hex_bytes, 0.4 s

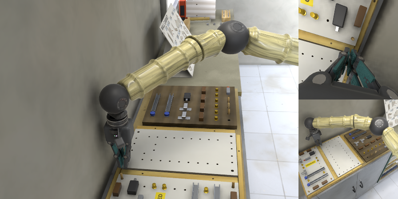R -143 707 802, -1 100 1, -98 -1 18, 6. Base. Camera 777, -4 52 85, 100 9 0

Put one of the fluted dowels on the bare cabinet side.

7EF80A806800800800FFF800800800
